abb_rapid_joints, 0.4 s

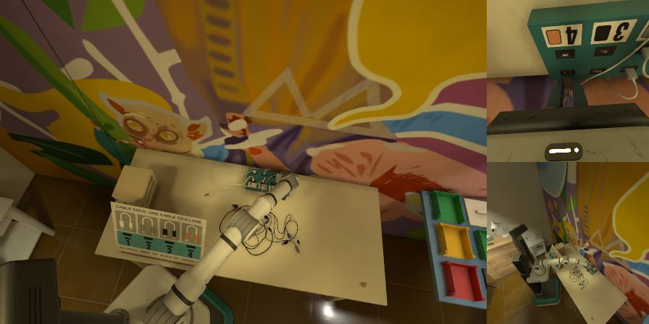R joints 3 75 46 30 33 -55, 902 20 806, 49 25 -83, -49 87 -2, 14. Torso joints 511. Base. Camera 173 -166 2194, 41 26 -87, 62 -78 6
MoveAbsJ [2.9,74.8,45.9,30.4,33.4,-54.7], vmax, fine, tool0;
g_MoveTo 14.2;
Set_torso [510.7];
Set_base [0.0,0.0,0.0];

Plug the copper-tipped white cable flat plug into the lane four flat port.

MoveAbsJ [2.9,75.4,45.3,30.5,33.3,-54.9], vmax, fine, tool0;
g_MoveTo 0.0;
